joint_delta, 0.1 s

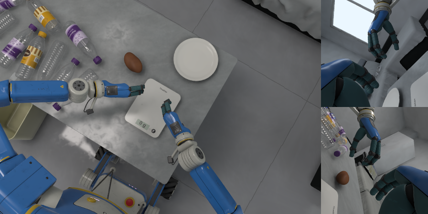R joints 34 55 -49 123 29 -30 14, 540 -37 165, 53 26 -81, 35 80 49, 48, tips 15 16 124, 21 78 125, 4 78 125. L joints 50 78 -72 120 1 -4 55, 544 131 165, 51 -29 -81, -30 82 -49, 48, tips 15 -15 124, 21 -78 125, 4 -78 125. Torso joints 301. Camera 357 -86 1356, 15 8 -99, 48 -88 0

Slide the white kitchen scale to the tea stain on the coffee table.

R498500500500500501499501t500500500i500500500m500500500 L500500500500499500501499t500500500i500500500m500500500 T472
